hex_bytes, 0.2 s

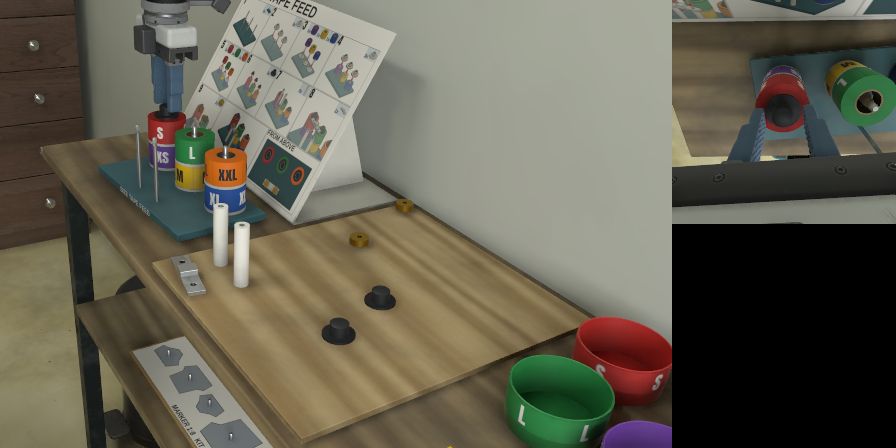R -233 378 1137, -1 100 0, 61 0 -79, 36. Camera 1319, 3 45 89, 100 -7 0

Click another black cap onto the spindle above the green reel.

81A95676F800800800A48
